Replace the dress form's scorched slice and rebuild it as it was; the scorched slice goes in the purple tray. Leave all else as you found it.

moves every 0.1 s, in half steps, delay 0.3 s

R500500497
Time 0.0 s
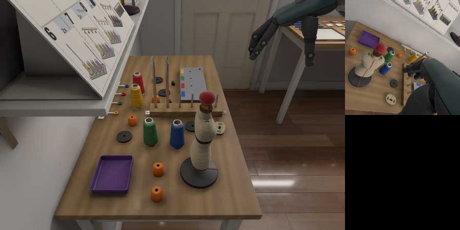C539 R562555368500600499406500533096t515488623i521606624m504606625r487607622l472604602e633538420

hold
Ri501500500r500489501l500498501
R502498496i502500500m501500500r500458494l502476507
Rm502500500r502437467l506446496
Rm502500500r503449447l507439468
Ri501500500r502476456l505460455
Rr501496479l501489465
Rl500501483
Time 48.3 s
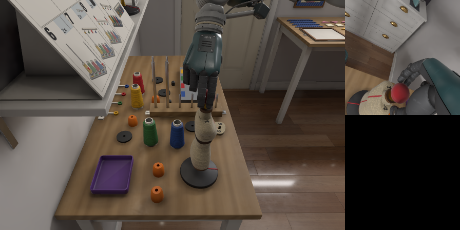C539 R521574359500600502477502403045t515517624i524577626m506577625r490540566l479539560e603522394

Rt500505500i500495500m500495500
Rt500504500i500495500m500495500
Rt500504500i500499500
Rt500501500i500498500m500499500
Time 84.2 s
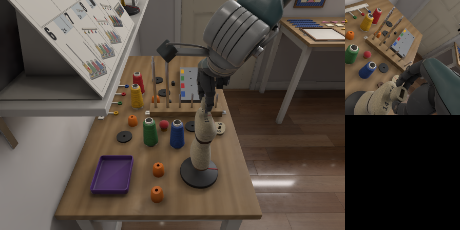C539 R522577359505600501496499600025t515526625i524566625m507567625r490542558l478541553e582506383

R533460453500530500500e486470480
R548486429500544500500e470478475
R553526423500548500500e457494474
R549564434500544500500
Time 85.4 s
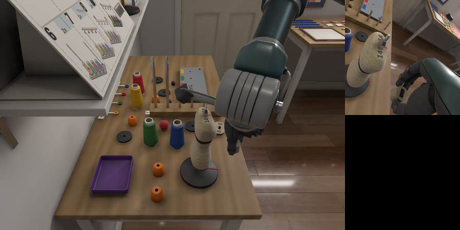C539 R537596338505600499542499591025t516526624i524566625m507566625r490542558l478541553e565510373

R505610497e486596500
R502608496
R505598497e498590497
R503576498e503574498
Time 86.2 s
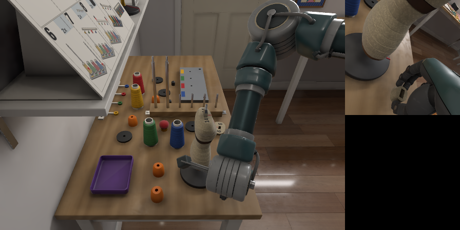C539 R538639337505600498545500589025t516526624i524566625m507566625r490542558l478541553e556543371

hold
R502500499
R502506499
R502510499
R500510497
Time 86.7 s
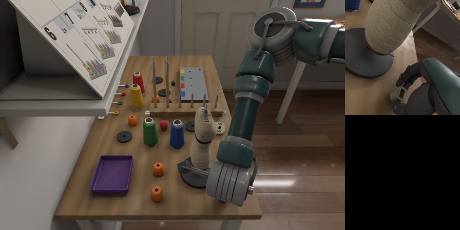C539 R538642337504600498545500589025t516526624i524566625m507566625r490542558l478541553e556546370

R500508497
R500508497
R502506499
R502506499
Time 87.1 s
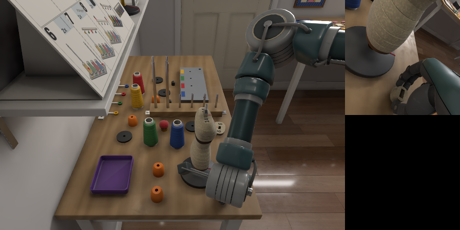C539 R538644337504600498545500589025t516526624i524566625m507566625r490542558l478541553e556547370

R502498499
hold
hold
hold
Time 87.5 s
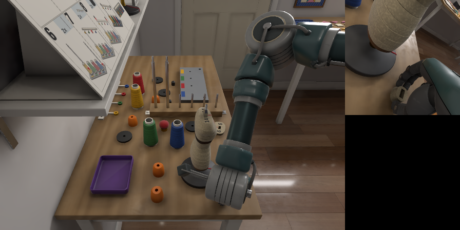C539 R537645337504600498545500589025t515525624i524566625m507566625r490542558l478541553e556547369

hold
hold
hold
hold
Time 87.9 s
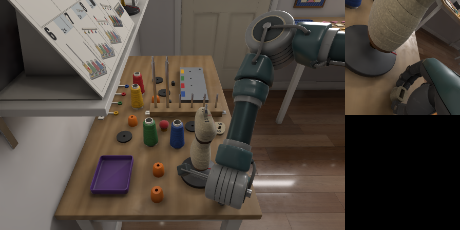C539 R537645337504600498545500589025t515525624i524566625m507566625r490542558l478541553e556547369

hold
Rt500503500i500498500m500499500
Rt500501500i500499500m500499500
Rt500499500i500501500m500501500
Rt500498500i500502500m500502500
Rt500498500i500503500m500503500
Rt500497500i500503500m500503500
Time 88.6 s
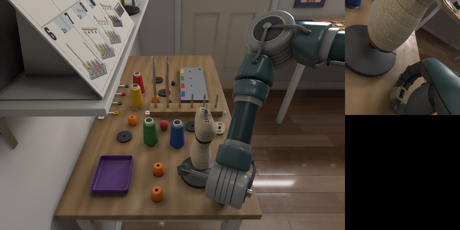C539 R538645337504600498545500589028t515524625i524567625m507567625r490542558l478541553e556547369

Rt500492500i500509500m500509500r500500502l500499502
Rt500487500i500514500m500514500l500499504
Rt500484500i500518500m500517500r501497504
Rt500482500i500518500m500518500r500498504l500500503
Rt500482500i500518500m500518500
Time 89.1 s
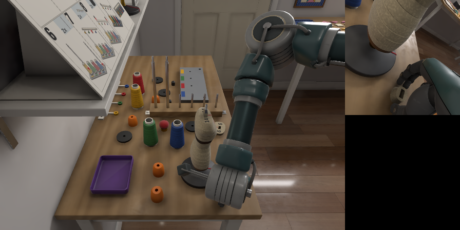C539 R538645337504600498545500589040t515519625i524573625m507574625r490542559l478541554e556547369

Rt500482498i500517499m500518500r500500502l500500502
Rm500513500r500500502
Ri500505499
hold
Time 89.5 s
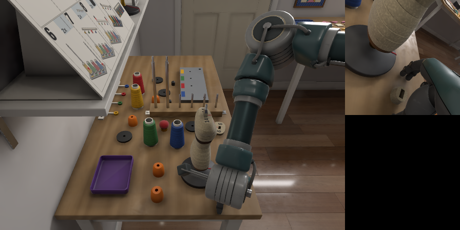C539 R538645337504600498545500589086t515496625i524597626m507597625r490540564l478540557e556547369

Rr500501501l501499501
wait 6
R502486499
R500464497
R500438497
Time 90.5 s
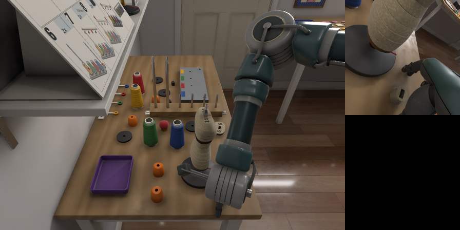C539 R538645337504600498545500589096t515488623i524605624m507606625r490540566l479539559e556547369

R502416499
R503402500
R502398503502498499500
R504398509502496499500
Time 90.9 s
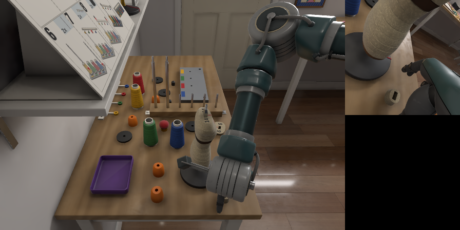C539 R538636337504600498545500589096t515488623i524605624m507606625r490540566l479539559e557543371

R505398514500494500500
R507402524500490500500e544444528
R510406535502486499500
R510414549502480499500
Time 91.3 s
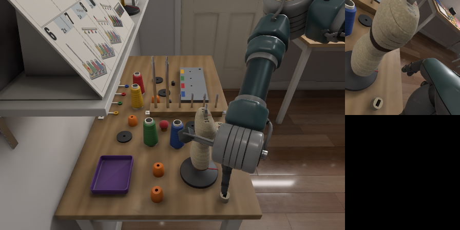C539 R538615339504600498543500590096t515488623i524605624m507606625r490540566l479539559e562533376

R505424560502474499500
R489430561502468499500
R464430550502464499500
R441430532502464499500
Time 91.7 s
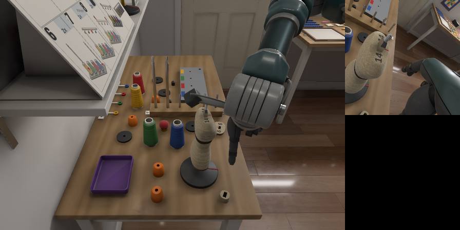C539 R539599346505600499535500594096t515488623i524605624m507606625r490540566l479539559e573522383

R428434519503466498500
R431444510503470500500
R443458503503476500500
R464472501501484502500
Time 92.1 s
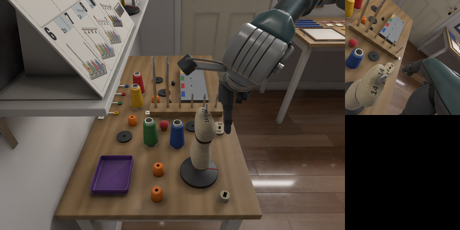C539 R531583357506600500509499600096t515488623i524605624m507606625r490540566l479539559e584517387

R484486499
hold
hold
R502500496
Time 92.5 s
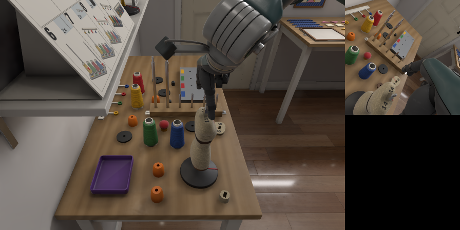C539 R521575358506600502494498600096t515488623i524605624m507606625r490540566l479539559e581514385

Re500494497
hold
hold
R503516498
R503534498
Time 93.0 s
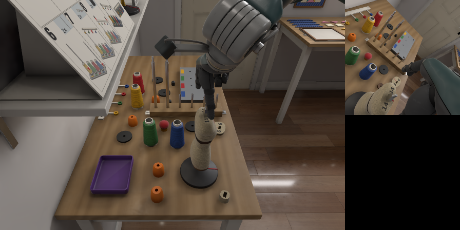C539 R521575358505600502494498600096t515488623i524605624m507606625r490540566l479539559e581513385

R504550499
R503552500
R504552499
R503546498
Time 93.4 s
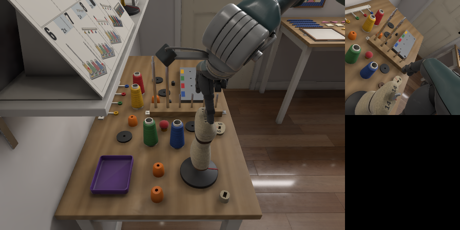C539 R521580358505600502494498600096t515488623i524605624m507606625r490540566l479539559e581514385

R502536496
R502526499
R502514499
hold
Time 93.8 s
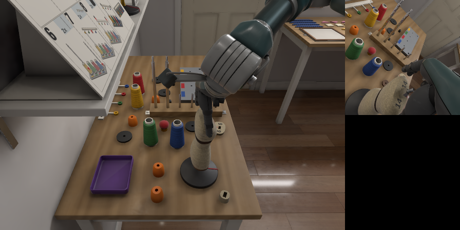C539 R521590359505600502494498600096t515488623i524605624m507606625r490540566l479539559e579518385

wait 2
Rt500510502i500495501m500494500
Ri500490501m500489500
Rt500509502i500498501m500498500r500500499
Rt500502500i500499500m500499500r500500501
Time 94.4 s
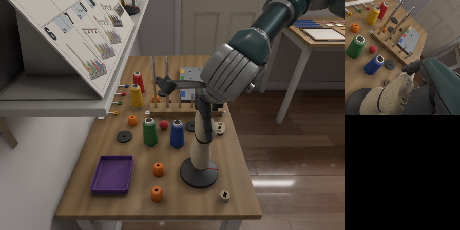C539 R521593359505600502494498600096t515488623i524605624m507606625r490540566l479539559e578520385

Rm500499500r500500501
Rt500505501i499495500m500495500r500500499l500500499
Rt500508501i500498499m500495500r500500497l500500497
Ri500500499l501500497
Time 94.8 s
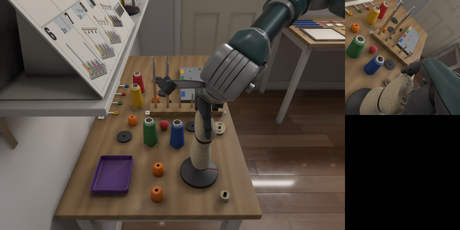C539 R521593359505600502494498600089t515496625i524599626m507601625r490540566l479539559e578520385

Rm500497500r500500497
Rr500500497l501501498
Rl500500498
Rt499507501r500500497l500500498
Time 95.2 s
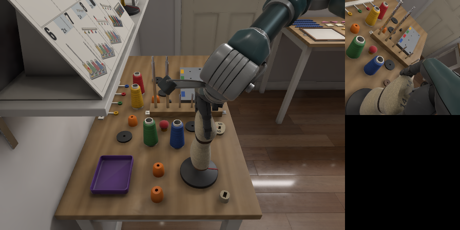C539 R521593359505600502494498600086t516496624i524596627m507599625r490540563l479539557e578520385

Rr500500497l500500498
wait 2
R502496496r500501499l500501499
R502492496
R500488497
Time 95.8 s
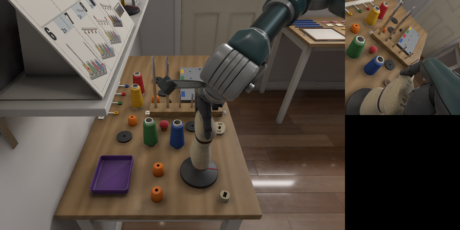C539 R521593359505600502494498600086t515496624i524596627m507599625r490540559l479540553e578520385

R503486498i499501498r499501499
R503486498
R502486499i500499499r500501499
R502486499
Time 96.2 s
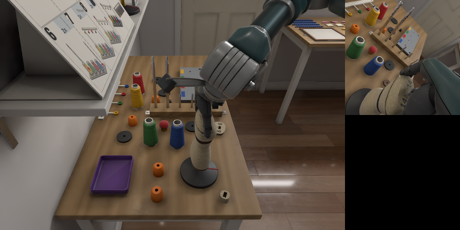C539 R521591359505600502494498600086t515497624i524596627m506599625r490541558l478541553e578519385

R502486499
R500486497
R500486497
R502486499
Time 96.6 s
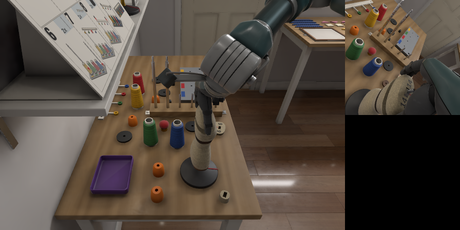C539 R521589359505600502494498600086t515497625i524597626m507600625r490542557l478541552e579518385

R503486498
R503486498
R502486499
R502486499
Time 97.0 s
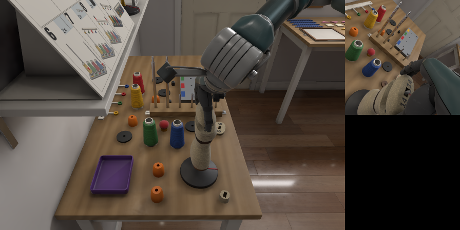C539 R521586359505600502494498600086t515497625i524596626m507600625r490542557l478541552e580518385

R500486497
R503486498
R503486498
R502488496
